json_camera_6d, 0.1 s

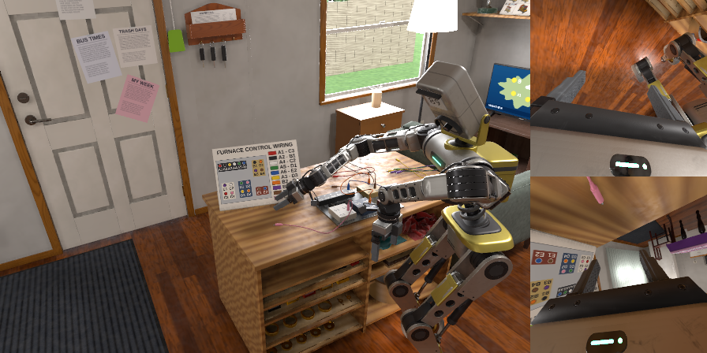R 53 112 1677, -79 51 34, -9 46 -89, 70. L 397 241 1297, 5 89 45, 70 -35 62, 110. Base. Camera 990, -5 -89 -45
{"right": {"position": [0.053, 0.112, 1.677], "rotation": [0.611, 0.727, 0.313, -0.087, 0.455, -0.886], "gripper": 0.070}, "left": {"position": [0.397, 0.241, 1.297], "rotation": [-0.708, -0.288, 0.645, 0.705, -0.347, 0.619], "gripper": 0.110}, "base": [0.000, 0.000, 0.000]}

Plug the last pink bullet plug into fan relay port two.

{"right": {"position": [0.054, 0.116, 1.680], "rotation": [0.612, 0.725, 0.317, -0.079, 0.455, -0.887], "gripper": 0.070}, "left": {"position": [0.397, 0.241, 1.297], "rotation": [-0.708, -0.288, 0.645, 0.705, -0.347, 0.618], "gripper": 0.110}, "base": [0.000, 0.000, 0.000]}
